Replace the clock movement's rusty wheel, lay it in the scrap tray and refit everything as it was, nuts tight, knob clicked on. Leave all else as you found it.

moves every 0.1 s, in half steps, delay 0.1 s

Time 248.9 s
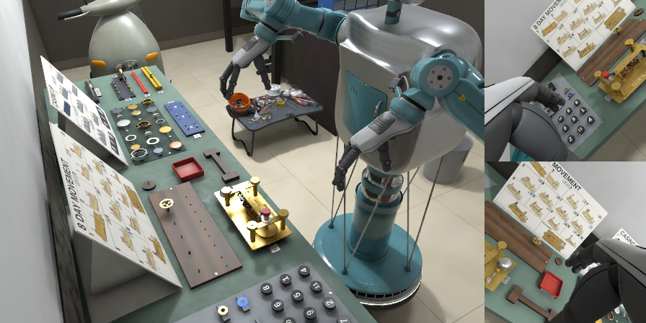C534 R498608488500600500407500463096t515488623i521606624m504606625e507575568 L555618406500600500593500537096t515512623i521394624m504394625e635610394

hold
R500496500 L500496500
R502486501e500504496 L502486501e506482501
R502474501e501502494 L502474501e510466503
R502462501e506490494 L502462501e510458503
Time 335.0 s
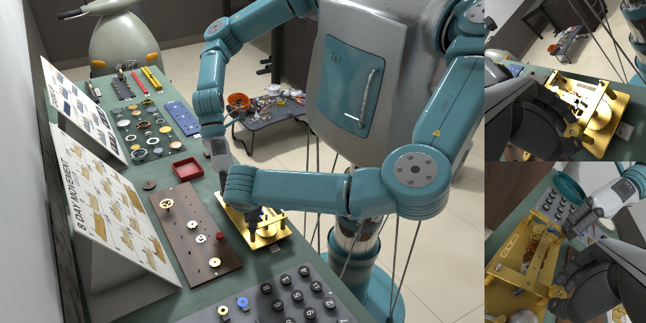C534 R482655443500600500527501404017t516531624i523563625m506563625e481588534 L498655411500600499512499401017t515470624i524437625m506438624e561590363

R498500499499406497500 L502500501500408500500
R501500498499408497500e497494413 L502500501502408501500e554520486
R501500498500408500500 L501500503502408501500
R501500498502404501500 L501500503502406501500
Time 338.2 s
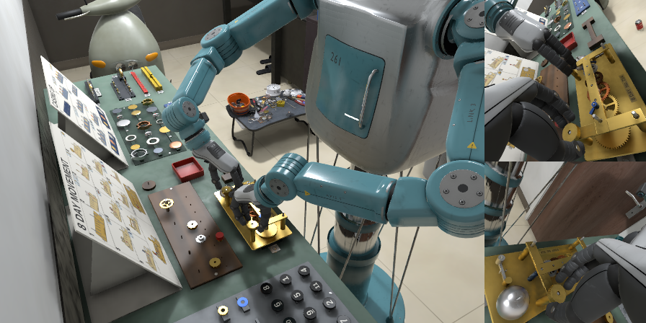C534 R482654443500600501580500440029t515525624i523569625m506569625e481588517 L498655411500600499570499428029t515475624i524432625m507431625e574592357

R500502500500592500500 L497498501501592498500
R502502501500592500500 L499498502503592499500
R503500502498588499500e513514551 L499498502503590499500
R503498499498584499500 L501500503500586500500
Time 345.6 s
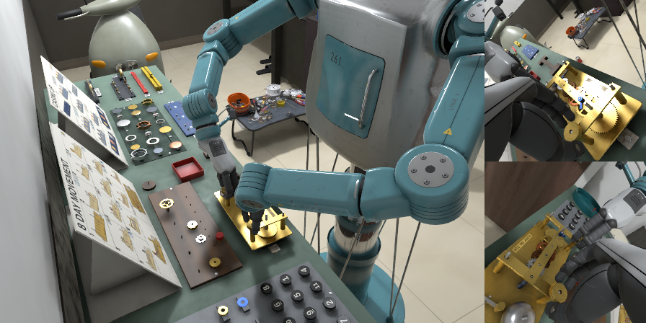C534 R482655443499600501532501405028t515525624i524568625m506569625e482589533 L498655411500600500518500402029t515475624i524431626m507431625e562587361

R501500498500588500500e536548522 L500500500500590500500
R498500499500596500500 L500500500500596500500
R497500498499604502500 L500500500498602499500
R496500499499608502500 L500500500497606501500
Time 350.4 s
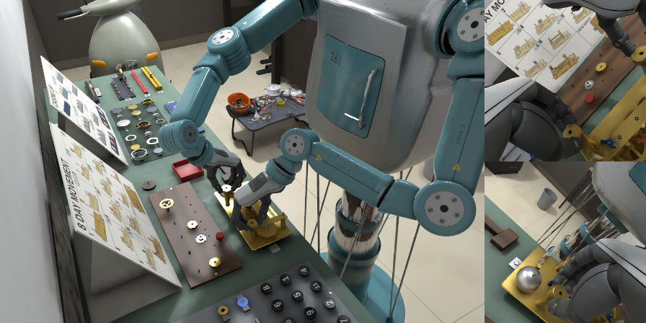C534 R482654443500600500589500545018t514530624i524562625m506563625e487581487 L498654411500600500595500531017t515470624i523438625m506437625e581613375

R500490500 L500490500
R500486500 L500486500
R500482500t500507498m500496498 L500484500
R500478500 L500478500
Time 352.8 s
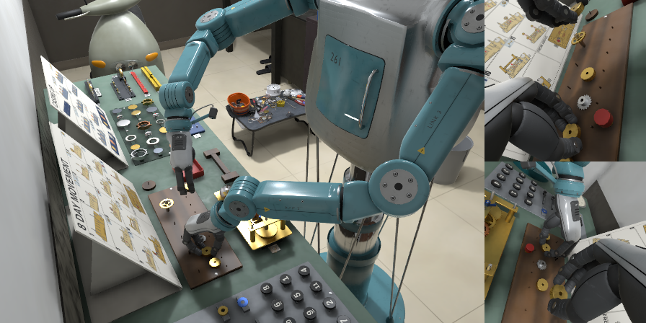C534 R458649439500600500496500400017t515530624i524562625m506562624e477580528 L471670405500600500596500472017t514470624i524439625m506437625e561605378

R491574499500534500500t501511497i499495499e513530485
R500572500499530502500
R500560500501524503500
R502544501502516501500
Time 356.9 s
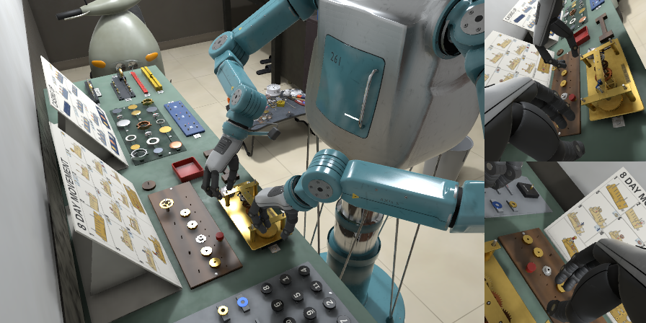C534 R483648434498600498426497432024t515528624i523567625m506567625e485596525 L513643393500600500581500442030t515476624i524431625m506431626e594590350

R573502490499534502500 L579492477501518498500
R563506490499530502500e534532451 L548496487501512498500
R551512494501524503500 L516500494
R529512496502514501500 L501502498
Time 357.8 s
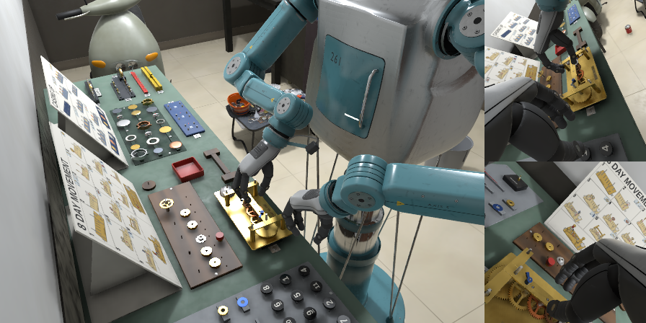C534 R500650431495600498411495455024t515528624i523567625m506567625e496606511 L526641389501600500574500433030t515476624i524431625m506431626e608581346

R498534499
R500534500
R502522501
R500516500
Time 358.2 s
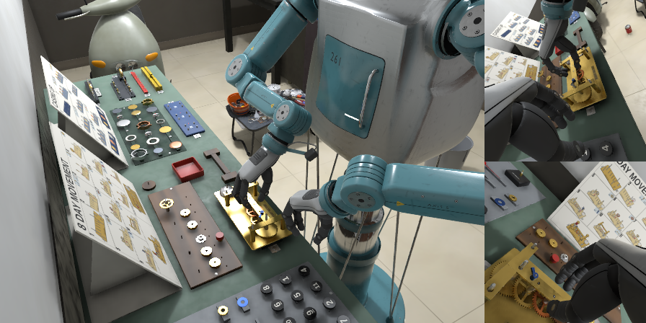C534 R500655431496600498411495455024t515528624i523567625m506567625e497608512 L526641389501600500574500433030t515476624i524431625m506431626e608581346

R500512500
R500506500
hold
hold
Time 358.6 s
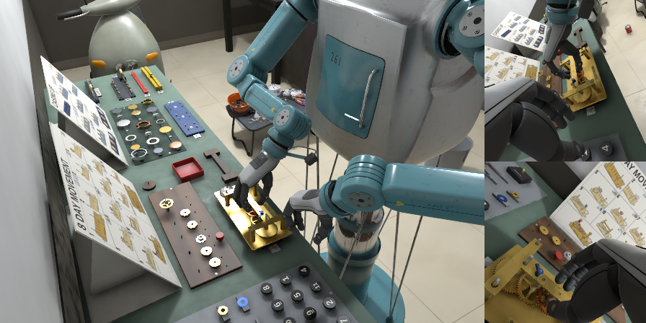C534 R500658431495600498411495455024t515528624i523567625m506567625e498609512 L526641389501600500574500433030t515476624i524431625m506431626e608581346

R500500500500498500500t500504500i500495500m500495500
hold
Rt500504500i500494500m500495500
R500500500500502500500t500503500i500496500m500496500
Rt500503500m500497500
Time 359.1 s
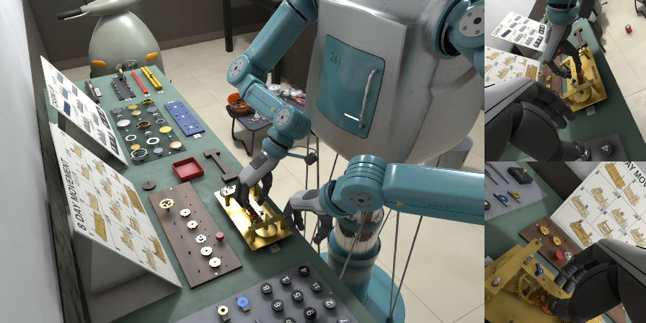C534 R500658431495600498411495454015t515531624i523561626m506562625e498608512 L526641389501600500574500433030t515476624i524431625m506431626e608581346

Rt500499500m500499500
Rt500503499i500497499m500498499
Rt500507498i499495498m500497498
hold
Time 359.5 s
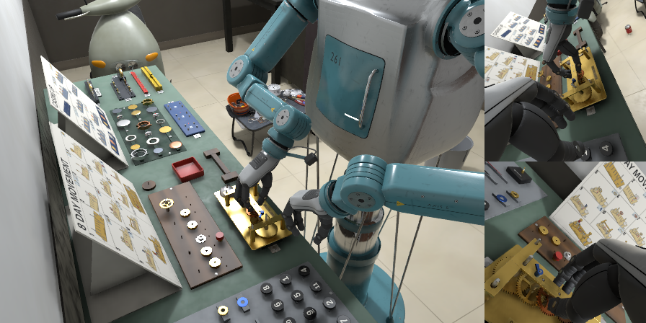C534 R500658431495600498411495455013t515531624i524560626m506560625e498609512 L526641389501600500574500433030t515476624i524431625m506431626e608581346

Rt501508498m500496499
Ri500496499
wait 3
R500498500
R500494500
R500490500
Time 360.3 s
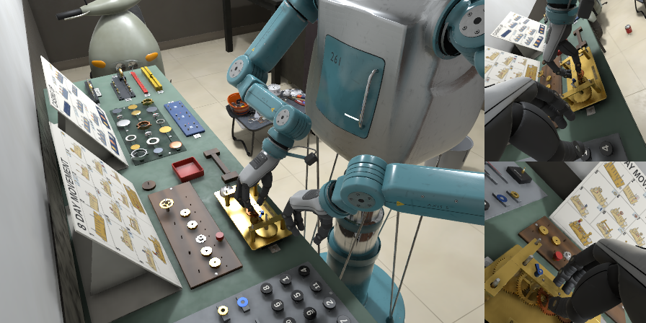C534 R500658431495600498411495455012t515532624i524559625m507559625e498609512 L526641389501600500574500433030t515476624i524431625m506431626e608581346

R500490500
hold
hold
R500498500
hold
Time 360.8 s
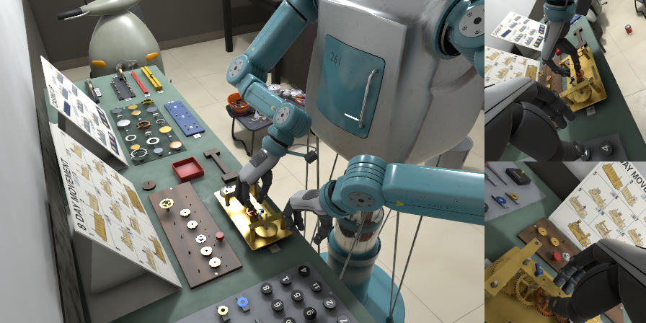C534 R500656431495600498411495455012t515532624i524559625m507559625e498608512 L526641389501600500574500433030t515476624i524431625m506431626e608581346

hold
R500496500
R500494500
R500488500
R500484500
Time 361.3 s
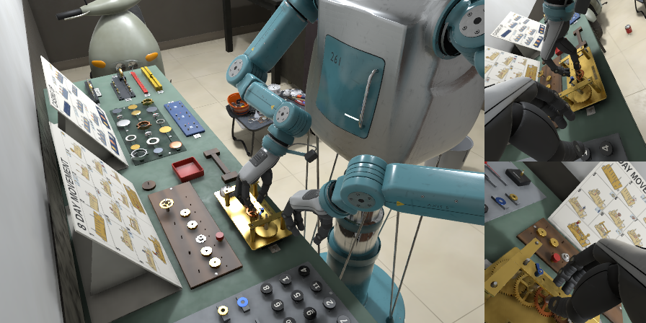C534 R500656431495600498411495455012t515532624i524559625m507559625e498608512 L526641389501600500574500433030t515476624i524431625m506431626e608581346

R500482500
R501480498e491490496
R501478498
R499476502
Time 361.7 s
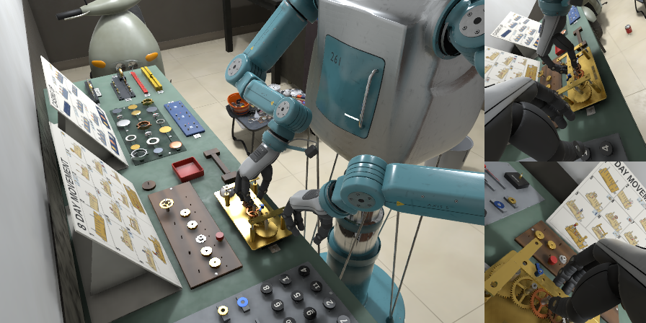C534 R500652431495600498411495455012t516532624i524559625m507559625e497607512 L526641389501600500574500433030t515476624i524431625m506431626e608581346

R494474515
R486472534
R473482564
R462492590e475480595
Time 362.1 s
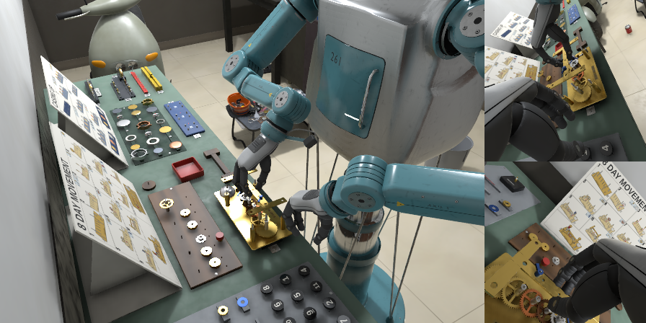C534 R498647434495600498411495455012t516532624i524559625m507559625e494605514 L526641389501600500574500433030t515476624i524431625m506431626e608581346

R457498604e478472612
R457500607e485466616
R459500605e495458616
R457500604500502500500e503450614
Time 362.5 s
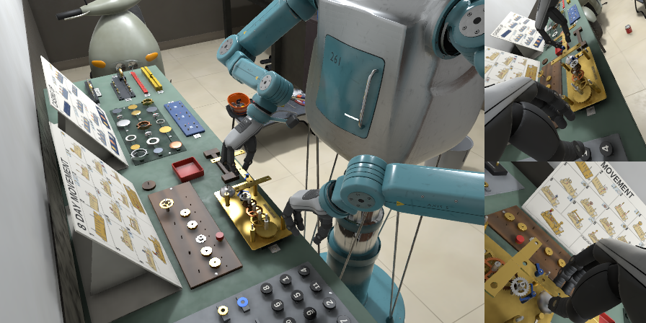C534 R490646455495600497411495455012t516532624i524559625m507559625e490600537 L526641389501600500574500433030t515476624i524431625m506431626e608581346

R457500604e512442613
R459502605e520436609
R457502604e527430601
R459510601e533432589
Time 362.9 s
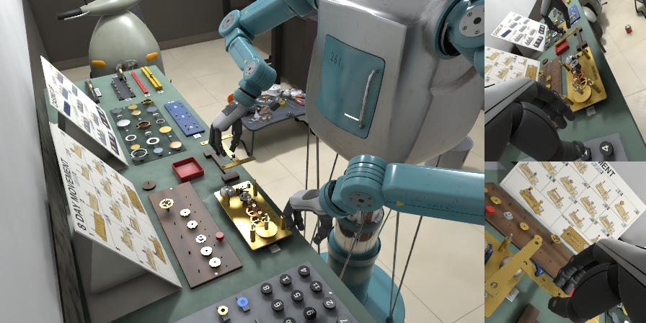C534 R481646477495600497410495456012t516532624i524559625m507559625e492588561 L526641389501600500574500433030t515476624i524431625m506431626e608581346

R470544574501502498500e527464553
R483578542
R493584517
R498568503
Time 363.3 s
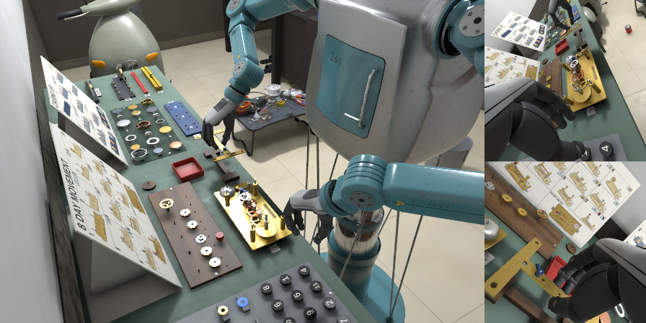C534 R475655493496600498410495456012t516532624i524559625m507559625e498580573 L526641389501600500574500433030t515476624i524431625m506431626e608581346

R500538500
hold
R500500500
hold
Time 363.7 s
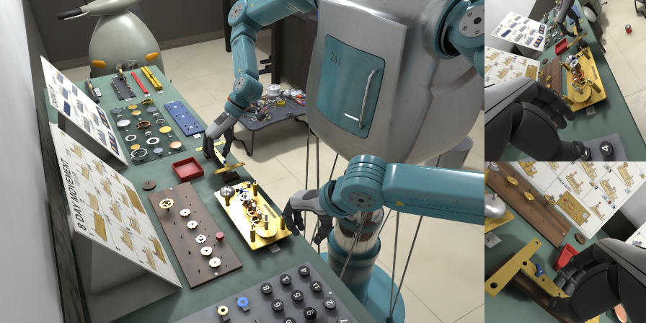C534 R475664493496600498410495456012t516532624i524559625m507559625e499585571 L526641389501600500574500433030t515476624i524431625m506431626e608581346

hold
R500508500
R500518500
R500522500
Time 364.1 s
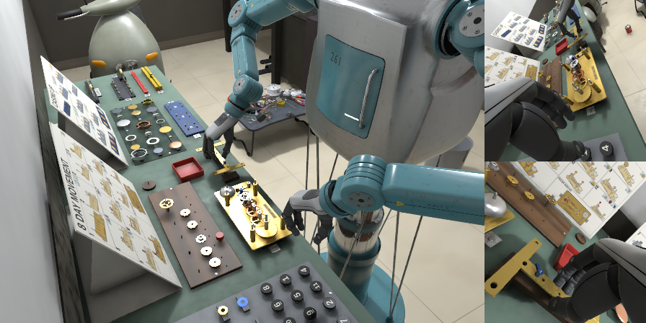C534 R475666493496600498410496456012t516532624i524559625m507559625e499585571 L526641389501600500574500433030t515476624i524431625m506431626e608581346

R498518499t502508498m499496498
R499514497
R500510500
hold
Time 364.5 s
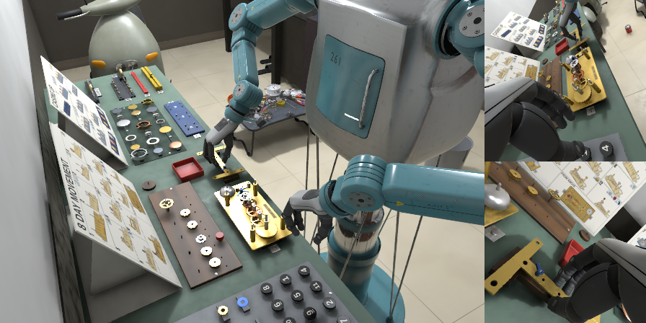C534 R474669493496600498410495456012t516532624i524559625m506559625e499587570 L526641389501600500574500433030t515476624i524431625m506431626e608581346

hold
hold
hold
Lt500504501i499494501m500503498
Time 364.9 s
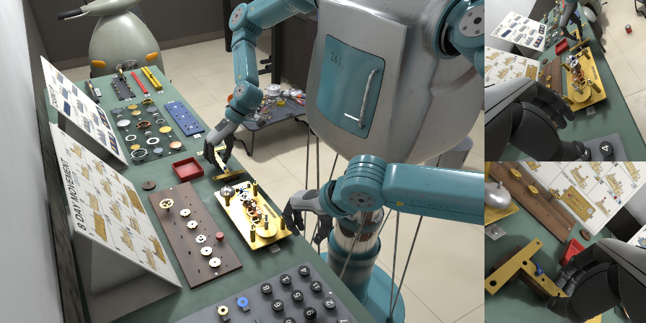C534 R475670493496600498410496456012t517532624i524559625m506559625e499588570 L526641389501600500574500433030t515476624i524431625m506431626e608581346

Lt500515502i497483502m499516486
Lt500527501i496471501m499525467
Lt500531498i493471497m500519461
Lt501523497i494481496m501509469
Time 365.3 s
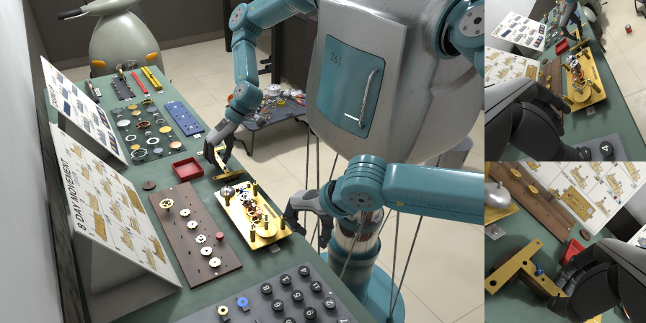C534 R474670493496600498410496456012t517532624i524559625m506559625e499588570 L526641389501600500574500433050t515494626i521407628m505452602e608581346

Rt500508498m500498499 Li495492497m501501480
Lt500505499m501501490
hold
Lm500500498
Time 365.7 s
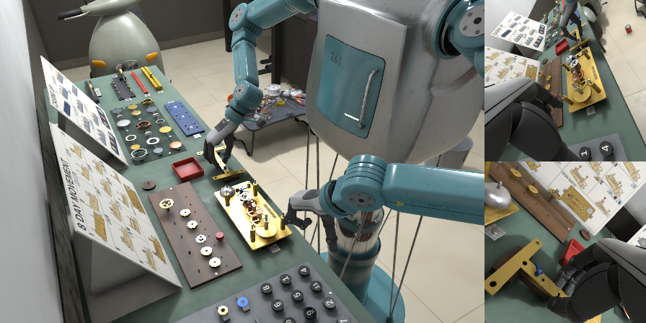C534 R474669493496600498410496456012t516532624i524559625m506559625e499588570 L526641389501600500574500433071t515512623i515396624m506456576e608581346

Rt500506498i499497499
Rt500502500i500499500m500499500
Rt500499500i500501500m500501500
Rt500499500i500501500m500502500
Rt500499500i500502500m500503500
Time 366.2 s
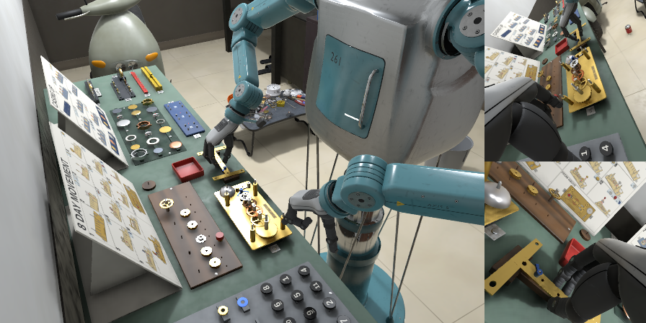C534 R474670493496600498410495456014t516531624i524560626m506559625e499588570 L526641389501600500574500433072t515512623i515395624m506456574e608581346

Rt500498500i500503500m500503500
Rt500496500i500504500m500504500
hold
Rt500499500i500504500m500503500
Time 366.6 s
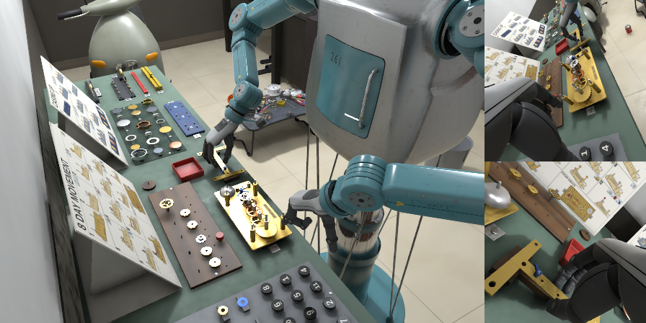C534 R474670493496600498410495456019t516528624i524562625m506563625e499588570 L526641389501600500574500433072t515512623i515395624m506456574e608581346

Rm500502500
Rt499501500
hold
hold
R500492500 L485502521500486500500t500490501i500505501
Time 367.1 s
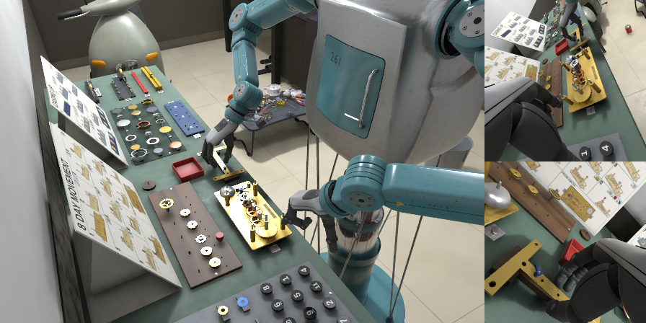C534 R474670493496600498410495456024t516527624i524566625m506566625e499588570 L526641389501600500574500433072t515512623i515395624m506456574e608581346

R500482500 L472504544503470499500t500485501i500511501
R500472500500492500500 L466506556504464498500t500485499i500513501
R500464500500482500500 L466506556505462496500t500488494i500509499
R500454500500474500500 L466504556504462498500t500489487i500509491
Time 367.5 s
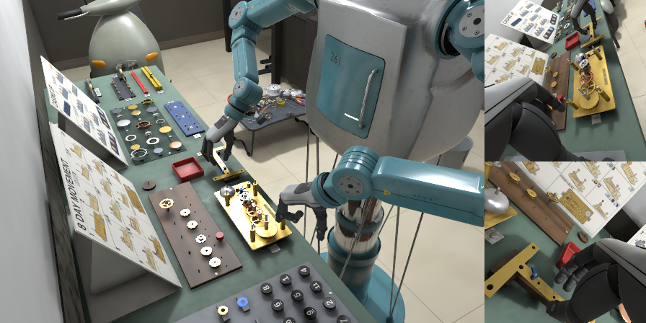C534 R474666493496600498411495455024t515527624i524566625m506566625e499586571 L522642397501600502584500446052t515499624i515406626m506456574e604586348

R500448500500470500500 L464504555504462498500t501489484i501512483
R500448500500470500500 L463504557506462499500t501491488i501511484
R500454500500474500500 L463504557506462499500i501508490
R500472500498484499500 L464504555504462501500i500503497
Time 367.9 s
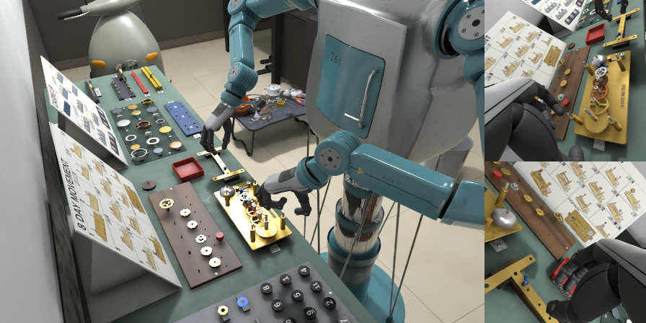C534 R474656493496600497422495438024t515527624i524566625m506566625e499577576 L514643409503600506596499471031t516484609i516422611m506456574e595598356

R500490500 L466506556504462501500t500497499i500503499
L466506556504462501500t500497499i500502499
L466506556504462501500t500498500i500501500
L466506556504462501500t500499500i500502500
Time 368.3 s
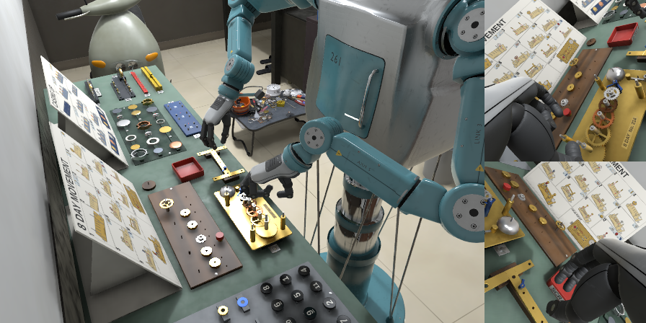C534 R474652493497600496427495432024t515527624i524566625m506566625e499574578 L507644421500599510600500499025t516481606i516426607m506456574e586610369

L467506558504462501500i500500501e456532574
L467506558504464501500
L466508556503464502500t500501500i500499500
L470528550503468502500
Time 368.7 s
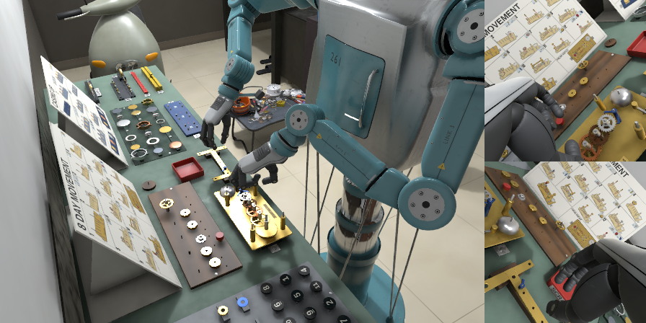C534 R474652493497600496427495432024t515527624i524566625m506566625e499574578 L499646433497599514596499527023t516479606i516426608m506456574e577617385

L477546540503474502500
L487552522502484501500
L494548508
L499542502
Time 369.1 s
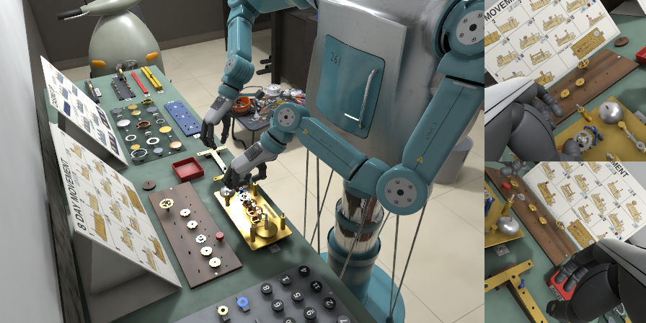C534 R474652493497600496427495432024t515527624i524566625m506566625e499574578 L494653442493599515589499545024t516480606i516426608m506456574e574621398

L500534500
L501530498
L501530498
L500518500
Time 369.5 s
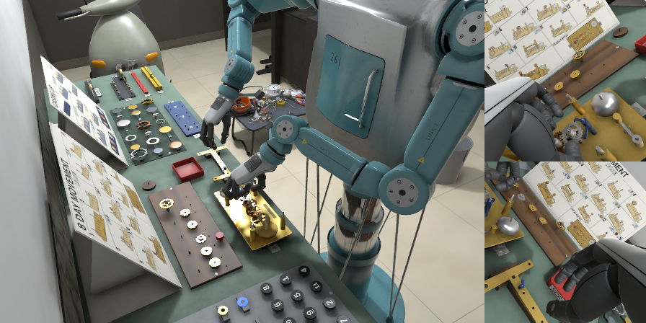C534 R474652493497600496427495432024t515527624i524566625m506566625e499574578 L494661442493599514589500545024t516480606i516426608m506456574e576622399

L500506500
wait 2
Lt501496500i501505500
L500500500500498500500
Li500505500e496498495
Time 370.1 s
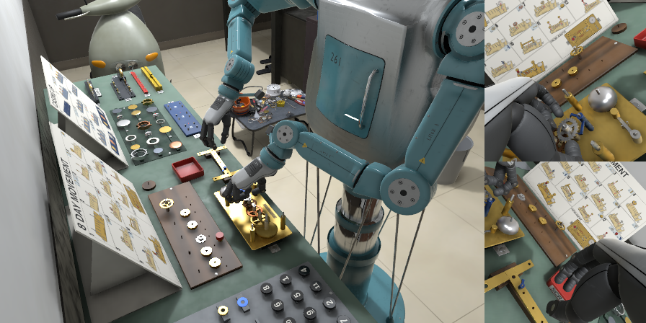C534 R474652493497600496427495432024t515527624i524566625m506566625e499574578 L494664442493599514589500545024t516480606i517427608m506456574e577622399

L500500500500502500500t500497500i500505500
Li500505500
Lt500498500i501505500
Lt501497500i501505500
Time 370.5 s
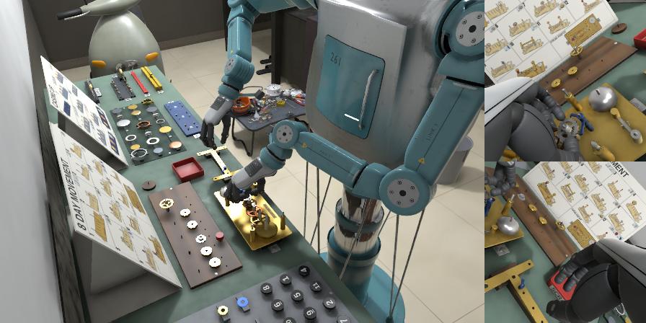C534 R474652493497600496427495432024t515527624i524566625m506566625e499574578 L494664442493599514589500545016t517475606i517433608m506456574e576622398

Lt500500499i500501499
Lt500498499i500503498m500500498
Lm500500497
Lt500496499i500504499m500500497
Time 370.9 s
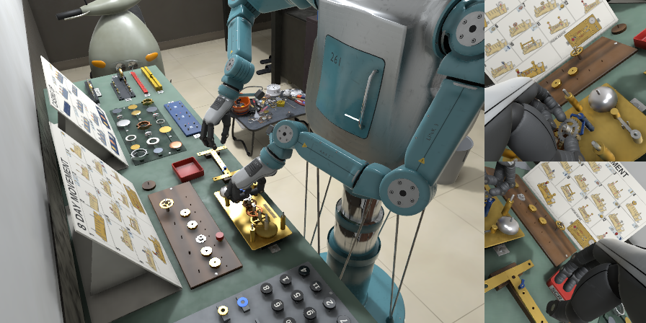C534 R474652493497600496427495432024t515527624i524566625m506566625e499574578 L494664442493599514589500545014t517475606i518435607m506456574e576622398

L500500500i501505499m500500497
L500494500m500500497
L500486500m500500497
L500478500
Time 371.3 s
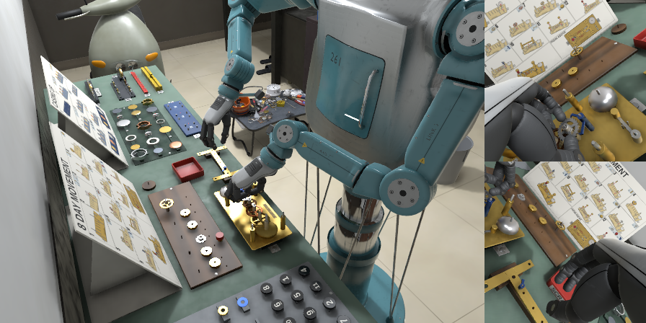C534 R474652493497600496427495432024t515527624i524566625m506566625e499574578 L494663442493599514589499545013t517474607i518435608m506456570e576622398

L500474500m500500497
L499468502
L499466502
L500464500m500500497
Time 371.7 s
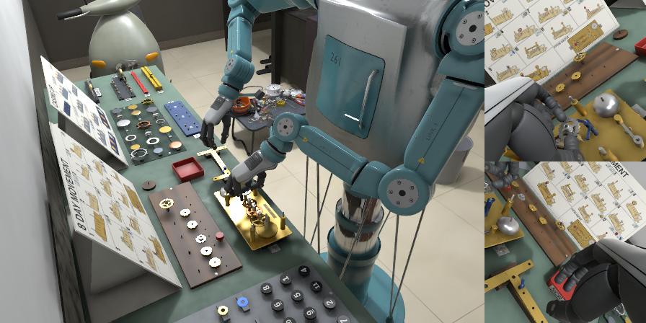C534 R474652493497600496427495432024t515527624i524566625m506566625e499574578 L494658442493599515589500545013t517474607i518435608m506456566e575621398

L500462500
L500456500
L500454500m500499499
L500470500
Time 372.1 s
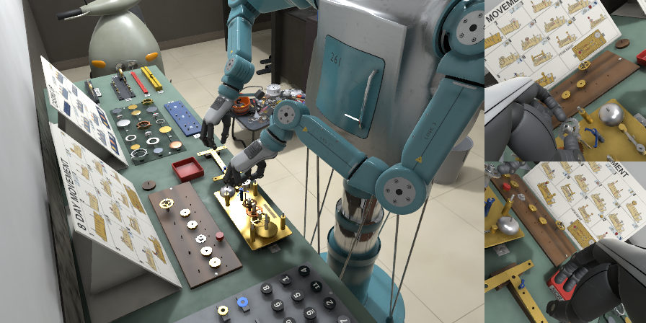C534 R474652493497600496427495432024t515527624i524566625m506566625e499574578 L494649442493599515589500545013t517473607i518435608m506456564e573621398

hold
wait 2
Rt500499500i500502500
Rt500491501i499512502m500494496
Rt500477502i497526502m499479476
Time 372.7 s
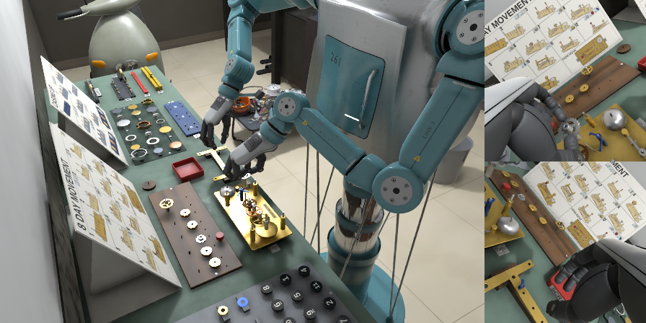C534 R474652493497600496427495432024t515527624i524567625m506566625e499574578 L494646442493599515589500545014t517473607i518435608m506455563e572620399

Rt500467499i496532499m500478460
Rt500469497i493527496m500486458
Ri494515496m501497477
Rm501499490
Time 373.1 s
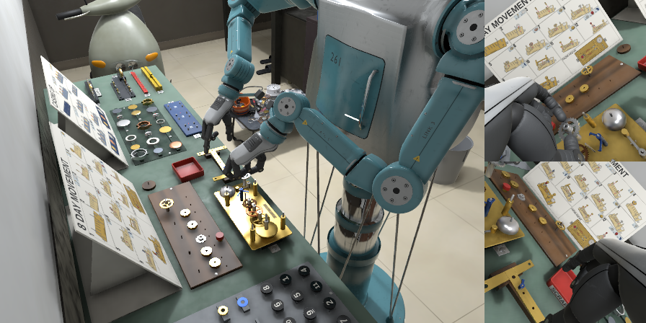C534 R474652493497600496427495432059t515497625i520599626m505543587e499574578 L494646442493599515589500545014t517473607i518435608m506455563e572620399

Rm500500495
Rm500501496
hold
hold
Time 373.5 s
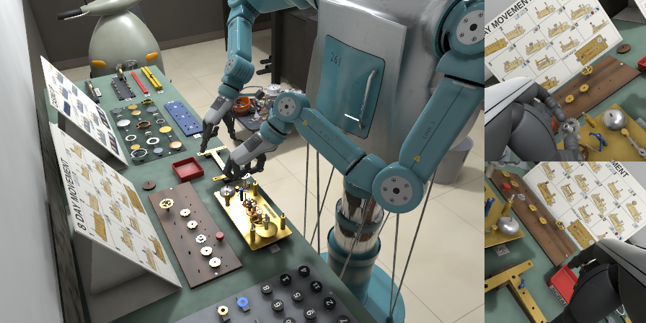C534 R474652493497600496427495432072t515488623i516605624m506543575e499574578 L494646442493599514589500545014t517473607i518435608m506455563e572620398

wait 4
Rt500507502i499494502 L500498476500512500500e506490463
Rt500512502i499487502 L500498447500524500500
Rt500515500i500483498 L500500430502532501500
R502496497t500512497 L501500428502536501500
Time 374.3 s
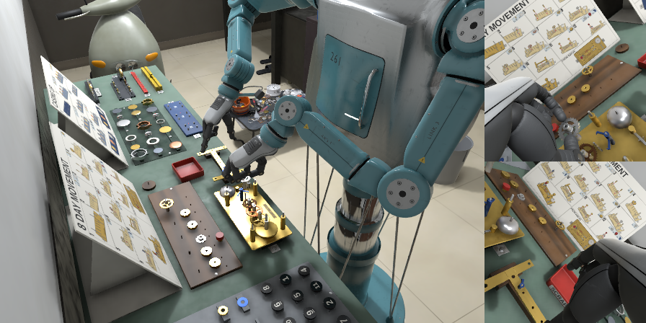C534 R474652493497600496427495432064t515493624i515600625m506544574e499573578 L494646437494599515593500537014t517473607i518435608m506455563e573618392

R505482486t500509493i500491490 L503498426500536500500
R511470471498504499500t500510486i500490484 L503498426500536500500
R521476442497510498500t501510485i501490486e474526465 L501500425500534500500
R532490415495512497500t501511489i501490492e465550439 L501500425501534498500
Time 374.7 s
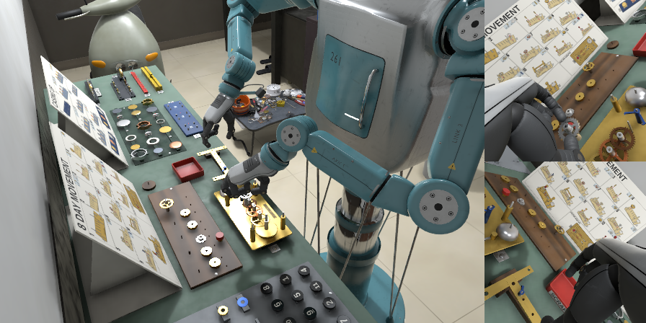C534 R476649490497600496426495433039t515509618i515581616m506544574e498574577 L495645421498599516599500511014t517473607i518435608m506455563e579612375

R539498403493512495500t501513494i501490498e465566420 L500500427501536498500
R540500401493514495500i502489500e474570411 L501498428500536500500
R540500401493514495500t501510499i501495500e481570404 L504500432500534500500
R541498399492514494500t501505500i500498500e489566400 L502498438500528500500
